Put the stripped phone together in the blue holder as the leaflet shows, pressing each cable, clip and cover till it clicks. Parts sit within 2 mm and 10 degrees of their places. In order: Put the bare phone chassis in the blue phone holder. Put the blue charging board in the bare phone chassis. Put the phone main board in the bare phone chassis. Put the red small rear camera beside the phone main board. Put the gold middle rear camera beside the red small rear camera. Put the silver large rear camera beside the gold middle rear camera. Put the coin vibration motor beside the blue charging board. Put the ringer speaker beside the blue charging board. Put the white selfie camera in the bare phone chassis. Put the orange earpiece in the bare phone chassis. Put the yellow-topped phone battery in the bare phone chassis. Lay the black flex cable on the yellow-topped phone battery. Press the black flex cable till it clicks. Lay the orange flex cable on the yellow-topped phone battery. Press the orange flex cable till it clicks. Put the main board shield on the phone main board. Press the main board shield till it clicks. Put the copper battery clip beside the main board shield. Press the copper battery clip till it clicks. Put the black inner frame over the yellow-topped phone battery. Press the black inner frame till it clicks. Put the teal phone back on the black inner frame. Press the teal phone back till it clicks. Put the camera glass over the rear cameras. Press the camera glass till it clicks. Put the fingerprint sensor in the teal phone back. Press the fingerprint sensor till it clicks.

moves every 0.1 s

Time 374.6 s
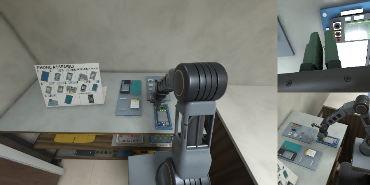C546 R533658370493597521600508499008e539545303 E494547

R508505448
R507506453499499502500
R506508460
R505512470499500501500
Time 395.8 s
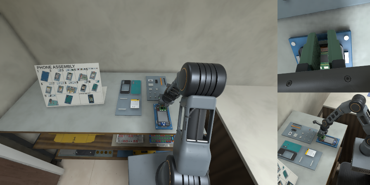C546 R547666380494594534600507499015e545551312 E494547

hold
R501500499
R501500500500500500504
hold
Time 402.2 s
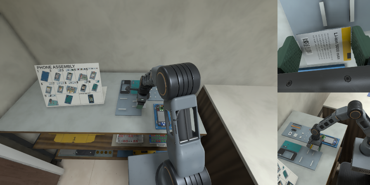C546 R506658373478598499502501600080e530551312 E494547

R547497473
R547501474499500500500
R546503475
R543506476499499500500
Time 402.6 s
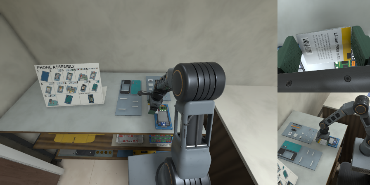C546 R525657362478597499502502600080e539546305 E494547

R538508479499499500500
R530511483
R521513489499500500500
R513514493
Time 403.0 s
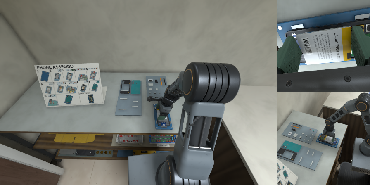C546 R538661355477597498501503600080e544545304 E494547

R506512497
R502507499
R500503500
hold
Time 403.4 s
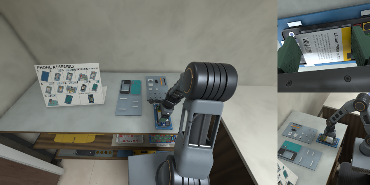C546 R540665354477597497501503600080e545547306 E494547

hold
hold
R500502501501500500500
R500504501
R500504500501500500500
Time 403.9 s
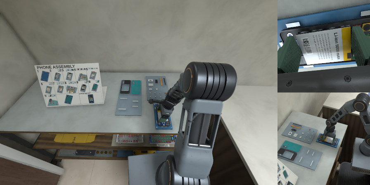C546 R540666354477597498501502600080e545547307 E494547

R500503500
hold
R501501501
R501500501
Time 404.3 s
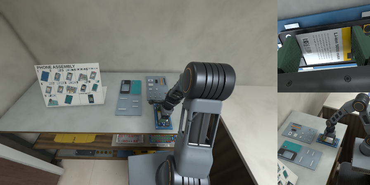C546 R540667354477597499501502600080e545547307 E494547

R501500501
R501500501
R501501501500500500504
hold
R500500500
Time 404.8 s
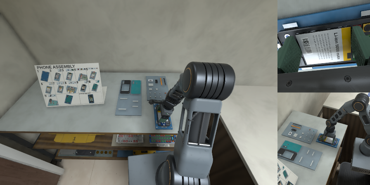C546 R540667354477597499501502600083e546548308 E494547

R500498500
R500496499
R500493500
R500492500
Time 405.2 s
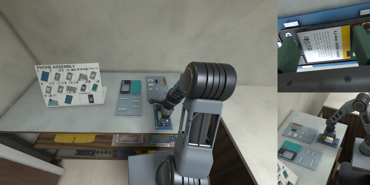C546 R540665354477597499501502600084e546547306 E494547

hold
hold
hold
R501494505500503500460
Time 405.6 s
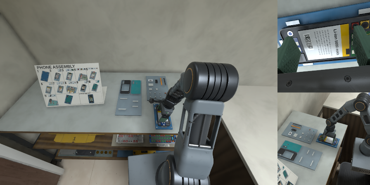C546 R540664354477597499501502600084e545546306 E494547

R502489512500506500460
R505488524500510501460
R508490534500515502500
R509492540501518502460
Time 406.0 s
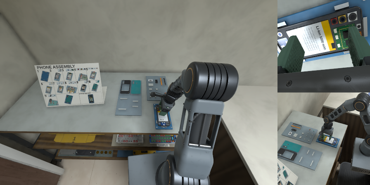C546 R542660364476597502515502599066e546547307 E494547

R508495539501518502460
R508497537501518502460
R508498536501519502468
R508498536502519502500
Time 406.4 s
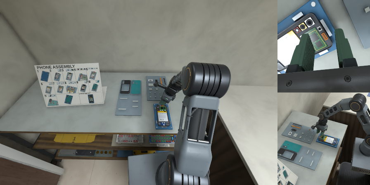C546 R546658379475596509541502591030e548552313 E494547

R507499535502518502500
R508500534502518502500
R508500534502518502500
R508500534502519502500
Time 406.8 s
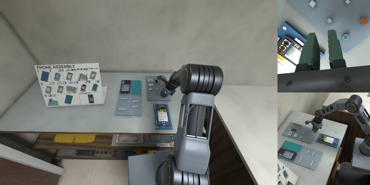C546 R549658394476595518564501577016e550557319 E494547

R508500533502519501500
R508500533502518501500
R508500534502518501500
R508501534502518501500
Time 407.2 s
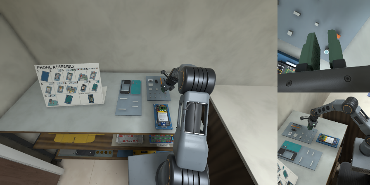C546 R552658408480594526582501557016e550563325 E494547

R508502534503519501500
R508502534503519501500
R508503535503519501500
R509503536503518500500
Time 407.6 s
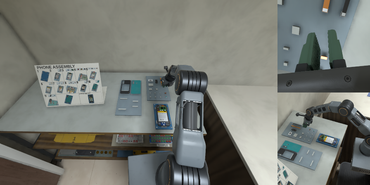C546 R556660423487593534594501533016e551572332 E494547

R510504537502518500500
R510505538502518500500
R509508536502517500500
R507510529502513500500
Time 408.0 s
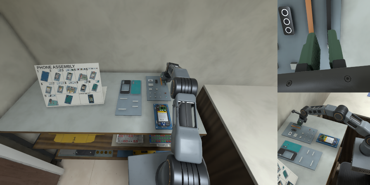C546 R560662438496592538600500508016e550588339 E494547

R506512521502510500500
R503512512
R501510504501502500500
hold
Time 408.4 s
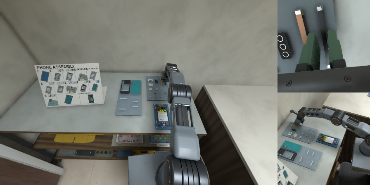C546 R561667444500592540600500499016e550599343 E494547

R500501500
hold
hold
R500500500500500500491
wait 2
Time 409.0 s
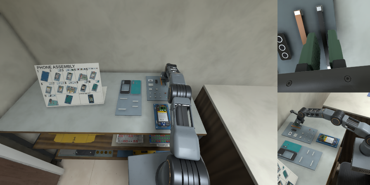C546 R561667444500592540600500499016e550599343 E494547

hold
hold
hold
R500500500500500500497
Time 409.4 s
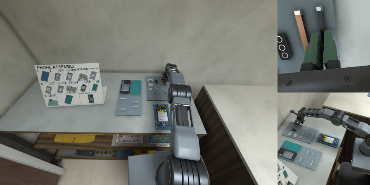C546 R561667444500592540600500499007e550599343 E494547

hold
R500499499
R500493497500500500508
R501486492
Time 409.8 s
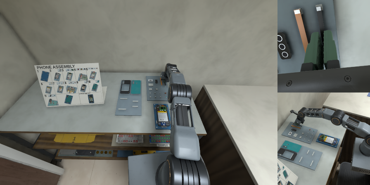C546 R561666443500592540600500499006e550597342 E494547

R502481479500499500500
R503481465500498500500
R503483454500498500500
R503488449499498500500
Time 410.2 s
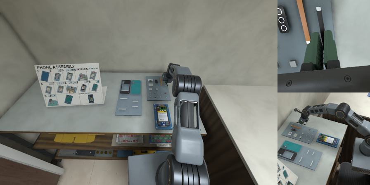C546 R562658431499591541600500501006e551576334 E494547

R503492448499498500500
R504494448499498500500
R504495447499498500500
R504496447499498500500
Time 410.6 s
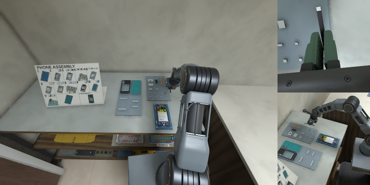C546 R564655409498591541600500504006e551559321 E494547

R503497447499498500500
R504498448499498500500
R504499448499498500500
R504500448499498500500
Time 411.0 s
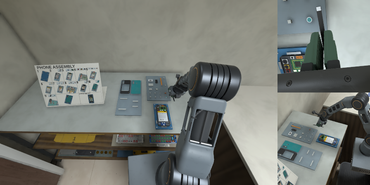C546 R565654387498591540600500506006e551548308 E494547

R503500449499497500500
R503500451
R503501456500498501500
R503501462
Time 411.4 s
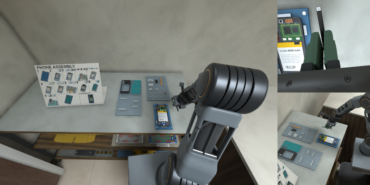C546 R566653367496591540600500509006e551542295 E494547

R503502469
R502502476499499500500
R501503485
R501503492
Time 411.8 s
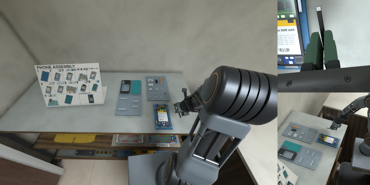C546 R567654356495592540599500511006e550540289 E494547

hold
R500501499
hold
hold
E502501
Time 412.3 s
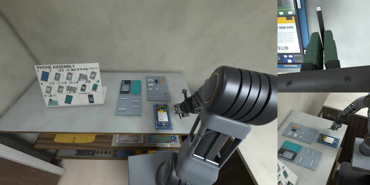C546 R567654355495592540599500510006e550540289 E494547

E511501
E530503
E555505
E583507
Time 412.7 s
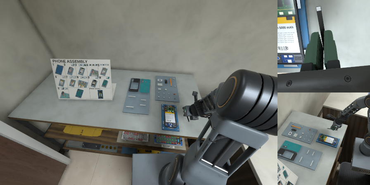C547 R584654345501592540600500497006e558539282 E502548

E609509
E632511
E652513
E667514
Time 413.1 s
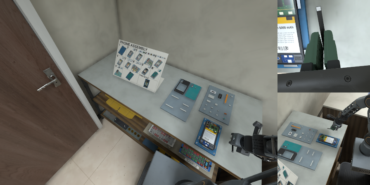C550 R631653286522592533583500445006e576539246 E534550

E677515
E682515
E681515
E675515
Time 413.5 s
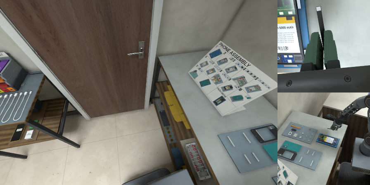C553 R633652184539592509522500402006e565537193 E577554

E663514
E647512
E627510
E603509
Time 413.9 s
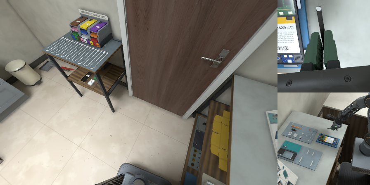C556 R580651118537592485461500408006e530537165 E613557

E575507
E546504
hold
hold
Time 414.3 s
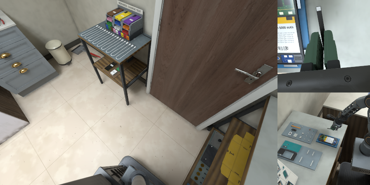C557 R554651105533592478443500418006e515536162 E625558

hold
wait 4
E493500
E478498
E455497
